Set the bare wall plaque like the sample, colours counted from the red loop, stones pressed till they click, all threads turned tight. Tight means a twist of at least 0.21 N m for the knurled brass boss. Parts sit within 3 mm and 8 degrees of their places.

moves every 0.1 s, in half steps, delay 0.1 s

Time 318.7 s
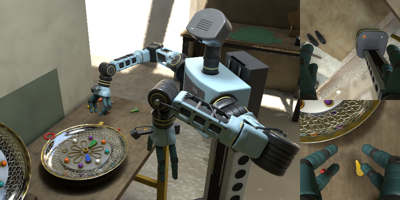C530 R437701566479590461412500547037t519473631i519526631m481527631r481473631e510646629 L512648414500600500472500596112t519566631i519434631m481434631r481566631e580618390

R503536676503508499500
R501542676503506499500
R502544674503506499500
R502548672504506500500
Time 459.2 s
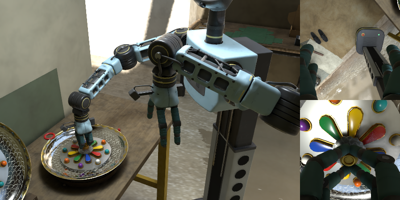C530 R431705503500600499449501586000t520494630i519506629m481506629r481496629e475625562 L512617414500600500472500596112t519566631i519434631m481434631r481566631e580587390

Rt498505498
R504500502500498500500t499504499i500494498m500494498r500504498
R504500502500492500500t499496500i500502500m500502500r500496500
R504498502500490500500t499486502i500513502m500514502r500485502
Rt499481502i500519502m500519502r500480503
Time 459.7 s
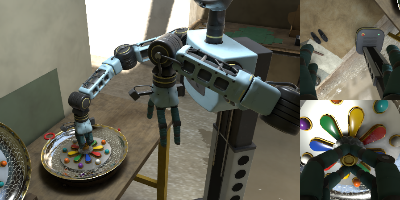C530 R431705503500600499447500585000t520494630i519506629m481506629r481495629e475625562 L512617414500600500472500596112t519566631i519434631m481434631r481566631e580587390

R502496501t499482501i500520502m500520501r500479502
R501496503500498500500t499490500m500511501
Rt499497500i500505500m500504500r500495500
hold
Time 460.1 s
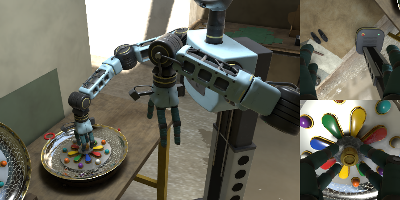C530 R431705502500600500444500583034t519474631i519525631m481525631r481475631e475625562 L512617414500600500472500596112t519566631i519434631m481434631r481566631e580587390

Rt500501500i500499500r500501500
Rr500501500
Ri500499500
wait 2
R501478503
R503460508
R516446535497496503500
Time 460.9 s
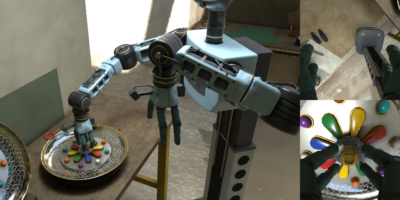C530 R431704503500600500444500583035t519475631i519526631m481525631r481474631e475625562 L512617414500600500472500596112t519566631i519434631m481434631r481566631e580587390

R533446568494494508500
R552454604490488513500e507458656
R565464631486486518500
R575478643483482519500
